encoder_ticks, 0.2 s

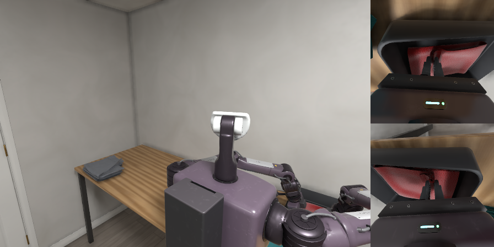R joints 103 49 -123 82 -44 17 34, 616 -264 52, 26 31 -91, -96 -4 -29, 10. L joints 90 -9 -104 52 -56 0 63, 611 -152 52, 29 -28 -91, 95 4 29, 7. Torso joints 674. Base. Camera -443 -280 779, 72 65 -24, 67 -75 0
3220,2604,653,2978,1543,2244,2429,10,3068,1951,863,2640,1416,2052,2766,7,674,0,0,2048

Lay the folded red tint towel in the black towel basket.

3222,2601,653,2978,1539,2241,2430,8,3069,1950,863,2638,1414,2055,2766,5,674,0,0,2048
